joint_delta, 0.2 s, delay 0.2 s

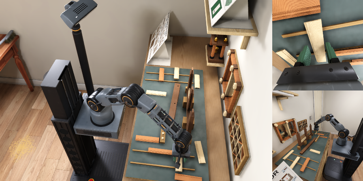R joints 24 48 76 0 57 65, 567 -228 45, 0 1 -100, -100 -2 0, 46. Torso joints 502. Base. Camera 477 -956 1322, -13 68 -72, 99 16 -3

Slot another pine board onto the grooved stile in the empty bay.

R500509503500489505481 B500500500
